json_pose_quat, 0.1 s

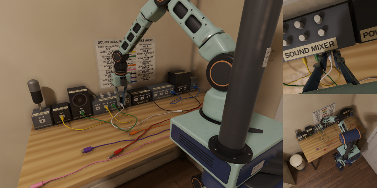R 572 156 56, 13 1 -99, 0 -100 -1, 21. Base. Camera -237 444 437, 82 -43 -36, -47 -88 -2
{"arm": {"position": [0.572, 0.156, 0.056], "rotation": [0.005, -0.998, -0.002, -0.065], "gripper": 0.021}, "base": [0.000, 0.000, 0.000]}

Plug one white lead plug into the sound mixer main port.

{"arm": {"rotation": [0.005, -0.998, -0.002, -0.067], "gripper": 0.027}}
